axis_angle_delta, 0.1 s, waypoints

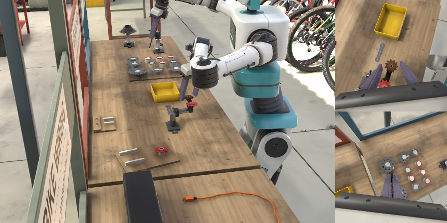R 527 -443 215, 32 -13 -94, -35 -94 2, 4. L 335 75 85, 21 -27 -94, -79 -61 0, 64. Base. Camera 346 1775 799, 4 -91 -42, -100 -4 -2

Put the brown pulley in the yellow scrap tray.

right position: 0.0 0.0 0.0; gripper: 0.0
left position: 0.0 0.0 -0.4; rotation: 0.69 -0.39 -0.61 0.4
base: 0.0 0.0 0.0
